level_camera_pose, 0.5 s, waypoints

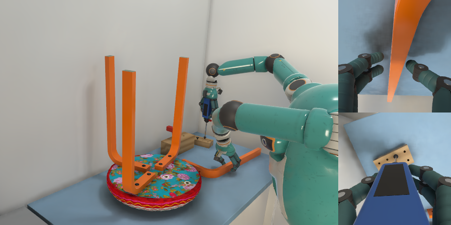R 236 492 1604, -2 100 2, 63 2 -78, 36, tips 0 -26 145, 12 27 146, -12 28 147. L 311 632 1299, 31 88 36, -75 0 66, 34, tips 0 26 146, 12 -25 147, -12 -25 147. Base. Camera 663, 2 30 95, 100 -7 0
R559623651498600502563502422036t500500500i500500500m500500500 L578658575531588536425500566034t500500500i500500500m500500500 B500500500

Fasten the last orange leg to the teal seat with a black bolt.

R559624651498600502563502423020t500529487i500477492m500476492 L578660574530588536425500566035i500499500
